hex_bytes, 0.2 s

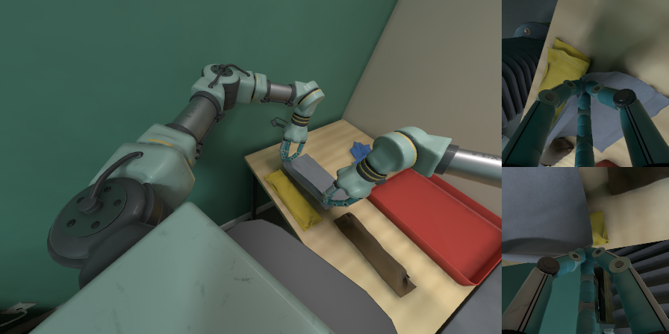R 244 473 257, -27 96 3, -34 -6 -94, 0, tips 0 -6 148, 6 2 148, -6 6 149. L 144 499 465, -16 97 -18, 3 19 98, 2, tips 0 9 148, 8 -4 149, -7 -6 149. Base. Camera 590, 0 77 64, 100 0 0

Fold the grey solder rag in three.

7FC80580D800800800F4780080080080080080080080080080680081280780C7FCFA0800800800800800800800800800800800800
